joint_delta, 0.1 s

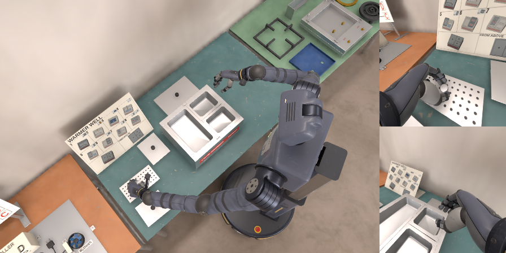R joints -8 45 2 139 35 -65 54, 450 -231 342, 26 43 -86, 96 -20 19, 25, tips 15 27 124, 21 67 125, 4 66 125, -12 67 121, -28 69 109. L joints 31 17 1 36 50 -32 -8, 659 345 36, 18 -43 -88, -93 -37 0, 25, tips 15 -28 124, 24 -67 125, 6 -68 125, -10 -40 66, -22 -39 60. Torso joints 888. Base. Camera 157 508 1737, 22 -32 -92, -89 -46 -5

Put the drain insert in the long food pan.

R501500500500500500500501t500499500l500500500 L504499501488506507489495t500499500i500501500m501500500r500500500l500500499 B500500500
